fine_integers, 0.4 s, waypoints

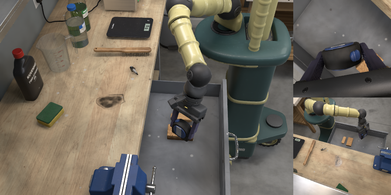R 225 638 942, 20 28 -94, 81 -58 0, 72. Camera 204 1360 1895, 13 -67 -74, -99 -13 -5
22514,63783,94162,-26207,-13467,-4682,7152

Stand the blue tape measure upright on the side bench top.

37664,60928,94156,-26203,-13463,-4689,6158
